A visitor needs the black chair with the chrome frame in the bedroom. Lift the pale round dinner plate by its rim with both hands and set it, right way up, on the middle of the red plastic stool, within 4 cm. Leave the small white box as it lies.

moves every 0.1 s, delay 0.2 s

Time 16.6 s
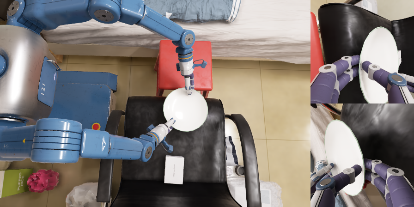C576 R517731293549571551451571448000t500490644i512507646m488505646e441621266 L537731331521570431484433427000t500508645i512491647m488494646e456641373

R510503544502489499500 L495502550500490500500
R510505545502489498500 L495505550500489500500
R510507544502489498500 L495507549501489500500
R510509545502489499500 L494509550501489500500
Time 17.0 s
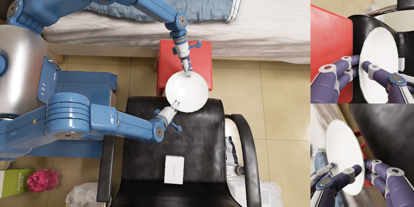C576 R521733310542570557459571443000t500490644i512507646m488505646e443625277 L536732349529569434494433426000t500508645i512491647m488494646e454638384

R510511544502489499500 L494511548501490500500
R509512544502489499500 L495513547500490500500
R508513540502490499500i500489495m500493497 L495515543500490500500
R507513535502492499500 L495515537501491500500
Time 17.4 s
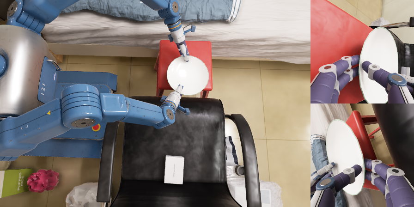C576 R526737329533569565470573439000t500490644i512507646m488505646e447636285 L535737370539570440505433426000t500508645i512491647m488494646e452638398

R504513527502493499500 L496514529501493500500
R502512520502495499500 L497512521501495500500
R501510513501497499500 L498511514
R499508508501498499500 L498510509500498500500
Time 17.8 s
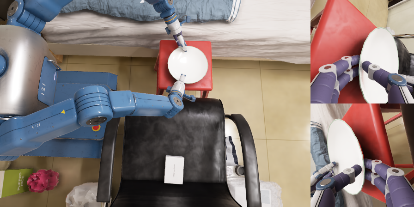C576 R530744343525567570477574437000t500490644i512507646m488505646e451652289 L534744385546570445515433427000t500508645i512491647m488494646e449643409

R498506504 L498507505
R497504502 L498504502500499499500
hold
L498500500
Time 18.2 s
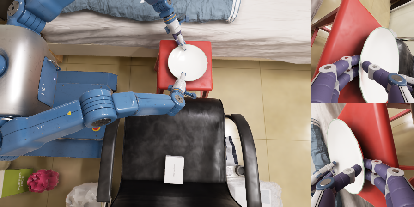C576 R531748346524567571479575437000t500490644i512506646m488505646e452657289 L534748388547570446516433427000t500508645i512491646m488494646e450646410

R495500500
hold
R495501500t500508496i500493497m500495498 Lt500491496i500508497m500506498
R495500499t500503499i500498499m500498499 Lt500497499i500503499m500502499
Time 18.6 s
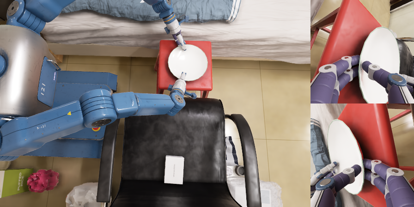C576 R531748346525566571479575437000t500490645i512506646m488505645e452658289 L534748388548570446516433427000t500508645i512491646m488494646e450646410

R495499499t500499500i500501500m500501500 L498498501t500501500i500499500m500499500
R495497497t500497500i500504500m500504500 L497496503t500503500i500497500m500497500
R494494495t500500499i500501500m500501500 L496494506t500500499i500500499m500500499
R493489491t500499499i500503500m500503500 L495489509t500501500i500498500m500498500
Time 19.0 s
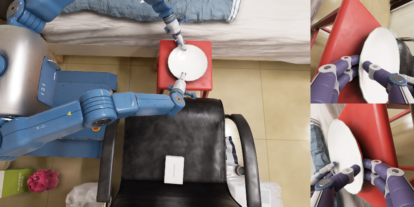C576 R531748345524566571479575437001t500487645i512507646m488505646e452658289 L534748388547570446516433427001t500510645i512490647m488492646e450646410

R492483489t500495499i500508500m500508500 L493484511t500505500i500494500m500494500
R490476488t500481500i500520501m500521501 L490476509t500520500i500482501m500481501
R489469489t500476501i500526501m500528501 L487469507t500526500i500478500m500478501
R488466489i500522501m500523501 L486466505t500522500i500479500m500477500
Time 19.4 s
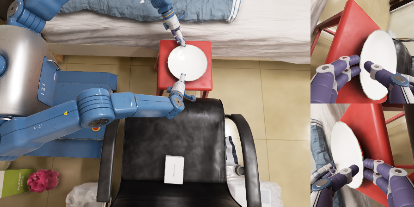C576 R529743341525566571479575437011t500483644i512512646m488511645e451652288 L532743392547570446516433427009t500513645i512486647m488489646e447643413

R488466490 L486466506
R489471492m500506500 L487470505
R492477493 L490476504m500496500
R494483495 L493483503
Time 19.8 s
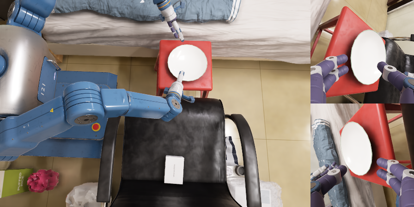C576 R526730337525566571479575437057t500462645i512536647m488536647e447639288 L527730394548569446516433427056t500538646i512464647m488465647e438634420

R495489497i500501500 L495489502
R496494499 L496494502
hold
L498499501
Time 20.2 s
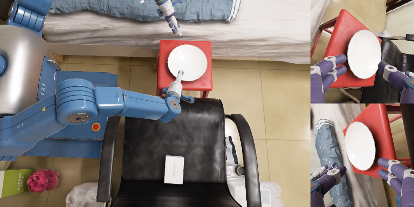C576 R524724335525566571479575437058t500462645i512537647m488537647e444633288 L525724394548570446516433427059t500538646i512463647m488463647e433630423

hold
hold
hold
hold
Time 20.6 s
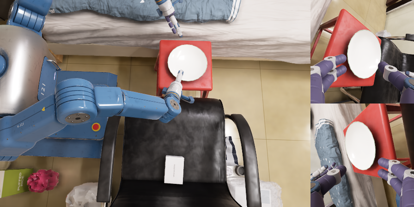C576 R524724335524566571479575437059t500461645i512537647m488537647e444633288 L525724395548570446516433427059t500538646i512462647m488463647e432629423

L497498501
hold
hold
hold
